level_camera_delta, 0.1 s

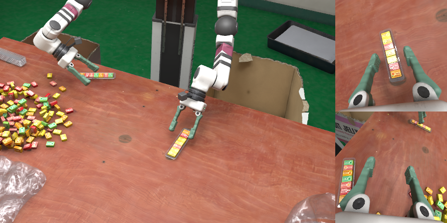R -246 921 1276, 79 59 -17, -23 2 -97, 76. L 105 980 1043, -33 74 -58, -87 -1 49, 60. Camera 1029, 4 65 76, 100 -6 0

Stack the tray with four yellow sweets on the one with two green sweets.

R500500500 L501517496499496499500
